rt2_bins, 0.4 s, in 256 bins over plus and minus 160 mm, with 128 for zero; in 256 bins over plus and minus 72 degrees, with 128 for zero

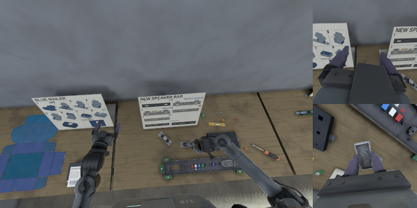R 220 -287 80, 0 -1 -100, -67 75 0, 38. L 371 252 312, 89 -6 -46, -15 -98 -15, 94. Base. Head -4 68. Camera 217 -4 945, 38 -3 -93, -7 -100 0

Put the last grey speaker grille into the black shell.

0 69 193 128 128 128 174 163 128 128 128 128 128 128 0 128 128 128 128 128
